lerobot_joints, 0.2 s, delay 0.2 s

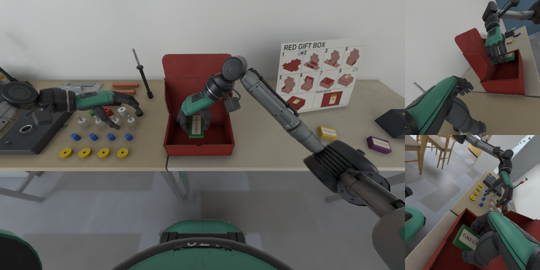R joints 56 22 -46 103 74 -87 -31, 440 26 921, 0 -1 -100, -4 100 -1, 45, tips 15 13 125, 21 73 126, 3 73 125, -12 73 121, -27 69 109. L joints 9 62 4 109 104 -60 -38, 476 267 934, 12 -35 -93, -62 70 -34, 80, tips 15 1 125, 21 -94 125, 4 -94 125, -12 -94 122, -28 -96 107. Torso joints 233. Base. Head 0 45. Camera 139 0 1276, 60 0 -80, 0 -100 0
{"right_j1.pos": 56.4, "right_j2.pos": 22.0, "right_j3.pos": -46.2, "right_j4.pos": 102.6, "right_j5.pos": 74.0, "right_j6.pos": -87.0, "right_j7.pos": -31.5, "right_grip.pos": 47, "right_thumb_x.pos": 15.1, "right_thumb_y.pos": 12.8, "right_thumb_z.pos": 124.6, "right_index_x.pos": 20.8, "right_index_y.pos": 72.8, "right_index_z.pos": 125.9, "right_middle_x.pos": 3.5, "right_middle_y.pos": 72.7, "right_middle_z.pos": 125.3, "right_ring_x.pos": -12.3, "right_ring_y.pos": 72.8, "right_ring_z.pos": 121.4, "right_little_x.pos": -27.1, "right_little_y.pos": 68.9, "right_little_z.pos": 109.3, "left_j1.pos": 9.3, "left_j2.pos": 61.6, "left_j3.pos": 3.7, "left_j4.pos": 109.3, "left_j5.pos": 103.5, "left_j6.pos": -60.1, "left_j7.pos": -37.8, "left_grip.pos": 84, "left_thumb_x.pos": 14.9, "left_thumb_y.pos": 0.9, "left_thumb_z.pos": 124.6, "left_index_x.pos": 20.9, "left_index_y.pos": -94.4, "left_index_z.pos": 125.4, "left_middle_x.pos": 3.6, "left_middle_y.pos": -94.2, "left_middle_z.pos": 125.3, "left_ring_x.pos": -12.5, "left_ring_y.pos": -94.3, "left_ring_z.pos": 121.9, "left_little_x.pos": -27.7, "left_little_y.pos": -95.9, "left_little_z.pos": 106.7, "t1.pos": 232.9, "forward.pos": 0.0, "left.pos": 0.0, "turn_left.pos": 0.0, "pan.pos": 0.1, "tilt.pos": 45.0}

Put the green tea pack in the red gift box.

{"right_j1.pos": 58.1, "right_j2.pos": 18.6, "right_j3.pos": -47.7, "right_j4.pos": 98.4, "right_j5.pos": 72.9, "right_j6.pos": -86.0, "right_j7.pos": -32.9, "right_grip.pos": 31, "right_thumb_x.pos": 15.2, "right_thumb_y.pos": 26.2, "right_thumb_z.pos": 123.4, "right_index_x.pos": 20.6, "right_index_y.pos": 64.8, "right_index_z.pos": 124.6, "right_middle_x.pos": 3.6, "right_middle_y.pos": 68.5, "right_middle_z.pos": 124.3, "right_ring_x.pos": -12.2, "right_ring_y.pos": 71.2, "right_ring_z.pos": 120.8, "right_little_x.pos": -27.1, "right_little_y.pos": 68.9, "right_little_z.pos": 109.3, "left_j1.pos": 9.3, "left_j2.pos": 61.5, "left_j3.pos": 3.7, "left_j4.pos": 109.2, "left_j5.pos": 103.6, "left_j6.pos": -60.2, "left_j7.pos": -37.9, "left_grip.pos": 84, "left_thumb_x.pos": 15.0, "left_thumb_y.pos": 0.8, "left_thumb_z.pos": 124.6, "left_index_x.pos": 20.9, "left_index_y.pos": -94.6, "left_index_z.pos": 125.4, "left_middle_x.pos": 3.6, "left_middle_y.pos": -93.6, "left_middle_z.pos": 125.1, "left_ring_x.pos": -12.5, "left_ring_y.pos": -94.5, "left_ring_z.pos": 121.9, "left_little_x.pos": -27.9, "left_little_y.pos": -95.3, "left_little_z.pos": 106.5, "t1.pos": 233.0, "forward.pos": 0.0, "left.pos": 0.1, "turn_left.pos": 0.0, "pan.pos": 0.0, "tilt.pos": 45.0}
